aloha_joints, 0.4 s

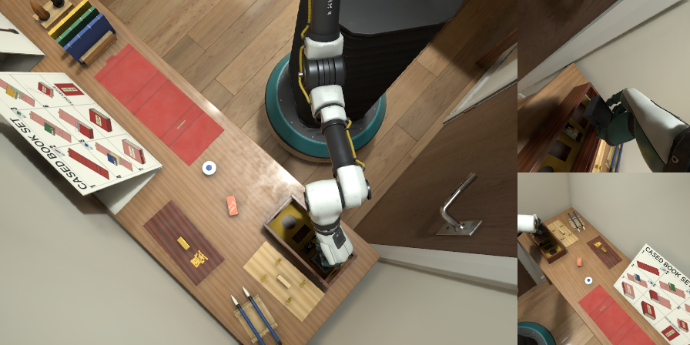R joints 32 3 77 10 -65 -46, 633 -252 101, 24 -32 -92, 80 60 0, 20, tips 16 34 123, 15 93 127, 7 45 63, -10 43 56, -22 41 51. Torso joints 388. Base. Camera 560 -407 1084, -16 2 -99, 16 99 0
[0.555, 0.047, 1.340, 0.172, -1.143, -0.807, 0.21, 0.016, 0.034, 0.123, 0.015, 0.093, 0.127, 0.007, 0.045, 0.063, -0.010, 0.043, 0.056, -0.022, 0.041, 0.051, 0.388, 0.000, 0.000, 0.000]

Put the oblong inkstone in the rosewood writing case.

[0.548, 0.040, 1.330, 0.157, -1.116, -0.800, 0.06, 0.017, 0.051, 0.116, 0.016, 0.074, 0.128, 0.007, 0.045, 0.062, -0.010, 0.042, 0.056, -0.021, 0.041, 0.052, 0.388, 0.000, 0.000, 0.000]
